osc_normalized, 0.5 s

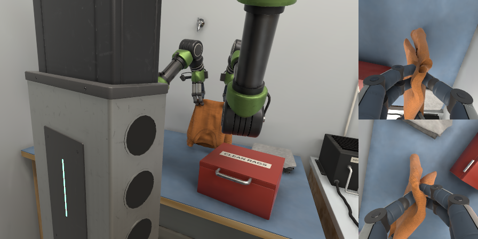R 527 14 234, -1 5 -100, -77 -64 -2, 2, tips 0 -9 146, 12 9 147, -12 11 147. L 501 128 234, 3 -17 -98, 98 21 -1, 3, tips 0 10 145, 12 -11 146, -12 -9 147. Base. Camera -344 -345 397, 80 55 -25, 58 -81 7

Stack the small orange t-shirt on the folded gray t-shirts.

[-0.031, -0.067, 0.052, 0.000, 0.000, 0.000, 0.99, 0.000, 0.000, 0.000, 0.000, 0.000, 0.000, 0.000, 0.000, 0.000, -0.026, -0.069, 0.049, 0.002, -0.005, -0.003, 1.00, 0.000, 0.000, 0.000, 0.000, 0.000, 0.000, 0.000, 0.000, 0.000, 0.000, 0.000, 0.000]
